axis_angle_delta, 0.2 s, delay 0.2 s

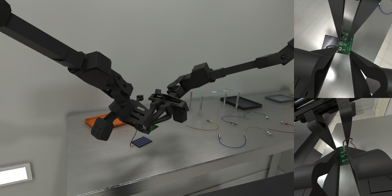R 431 -10 86, -40 76 -51, 90 43 -7, 11. L 411 19 73, 25 -51 -82, -90 -43 -1, 29. Camera -88 171 341, 91 -29 -30, -30 -95 3

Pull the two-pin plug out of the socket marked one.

right position: -0.6 1.1 -0.4; rotation: 0.43 -0.43 0.79 0.2
left position: 0.0 0.0 0.0; rotation: -0.28 0.14 0.95 0.1; gripper: 1.9
